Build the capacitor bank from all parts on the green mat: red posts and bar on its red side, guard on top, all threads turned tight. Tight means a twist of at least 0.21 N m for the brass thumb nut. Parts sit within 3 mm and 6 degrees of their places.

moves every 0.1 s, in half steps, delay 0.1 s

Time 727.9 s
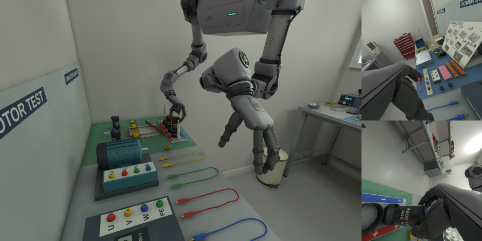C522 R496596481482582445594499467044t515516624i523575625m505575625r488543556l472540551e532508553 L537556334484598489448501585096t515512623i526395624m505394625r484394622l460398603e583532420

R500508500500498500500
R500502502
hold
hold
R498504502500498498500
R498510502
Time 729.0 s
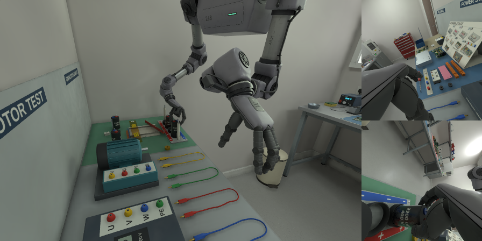C522 R496602482484582445595498469044t515516624i523575625m505575625r488543556l472540551e531512549 L537556334484598489448501585096t515512623i526395624m505394625r484394622l460398603e583532420

R500516500
R500512500
hold
R500502502
hold
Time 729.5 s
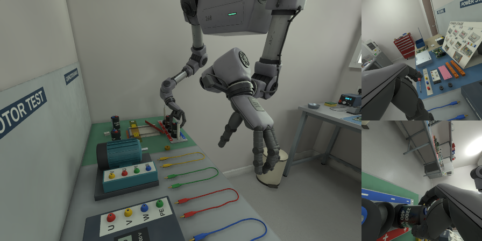C522 R496605482484582445595498469044t514516624i523575625m505575625r488543556l472540551e531513547 L537556334484598489448501585096t515512623i526395624m505394625r484394622l460398603e584531420

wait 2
Rt502522496i499489498m500489497
Rt501508499i500496499m500496499
Rt500499500i500501500m500501500
hold
Ri500501500
Rt501500500i500501500m500501500
Rt501498500i500503500m500503500
Rt501494500i501506500m500507500r500499503l500499502
Rt501494500i501507500m500507500r500499505l501498505
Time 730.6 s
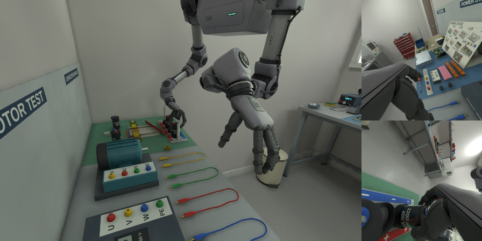C522 R496605482484582445595498469053t515512624i523580625m505581626r488543556l472540551e531513547 L537556334484598489448501585096t515512623i526395624m505394625r484394622l460398603e584532420

Rt500496500m500504500r500499505l501498506
Rt500499500i500502500r500499505l500499505
Rt500501500r500499505l500500504
Rr500499504
hold
